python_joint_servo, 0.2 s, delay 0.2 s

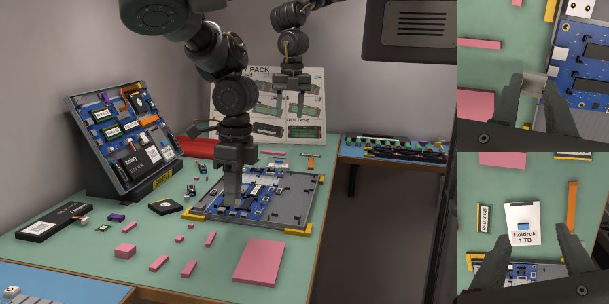R joints 92 56 -120 132 -68 -17 53, 349 -349 973, 0 0 -100, -94 -33 0, 51. L joints 79 21 -120 119 -64 -25 5, 356 167 887, 0 0 -100, -1 -100 0, 25. Torso joints 870. Base. Camera 95 987 1222, 30 -91 -27, -95 -32 3
right.servo_j([1.608, 0.982, -2.092, 2.305, -1.182, -0.301, 0.922])
right.gripper.move(0.051)
left.servo_j([1.375, 0.367, -2.094, 2.081, -1.123, -0.442, 0.081])
left.gripper.move(0.025)
torso.move(0.870)
base.move(0.000, 0.000, 0.000)

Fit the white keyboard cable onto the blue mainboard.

right.servo_j([1.609, 0.982, -2.092, 2.307, -1.183, -0.301, 0.923])
left.servo_j([1.346, 0.058, -2.050, 1.984, -1.203, -0.398, 0.355])
left.gripper.move(0.019)
